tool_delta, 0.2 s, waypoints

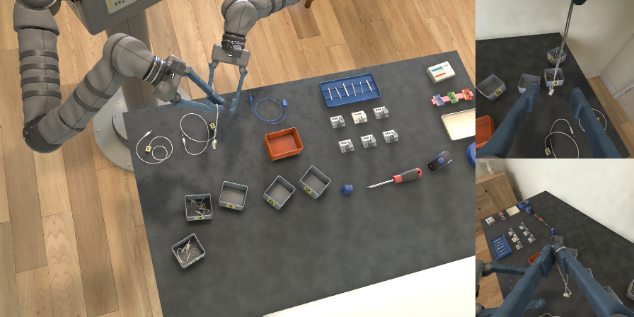R 55 1004 508, 86 47 -22, -25 0 -97, 0. L 69 1127 571, -14 59 -79, -98 0 18, 50. Camera 2226, 10 93 35, 99 -10 0

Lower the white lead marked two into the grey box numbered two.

R500500500 L513499526499497500496
